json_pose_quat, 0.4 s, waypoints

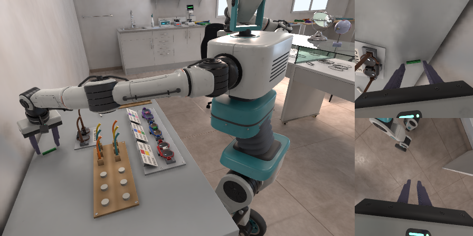R 319 -369 218, -1 0 -100, 96 29 -1, 22. L 608 578 29, 37 -2 -93, 7 100 0, 62. Base. Camera -265 767 534, 57 -66 -48, -77 -64 -3
{"right": {"position": [0.319, -0.369, 0.218], "rotation": [0.005, -0.597, -0.802, 0.001], "gripper": 0.022}, "left": {"position": [0.608, 0.578, 0.029], "rotation": [0.189, 0.032, 0.981, -0.006], "gripper": 0.062}, "base": [0.000, 0.000, 0.000]}

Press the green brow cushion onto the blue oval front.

{"right": {"position": [0.320, -0.368, 0.218], "rotation": [0.006, -0.600, -0.800, -0.001]}, "left": {"position": [0.608, 0.578, 0.017], "rotation": [0.190, 0.030, 0.981, -0.005]}}
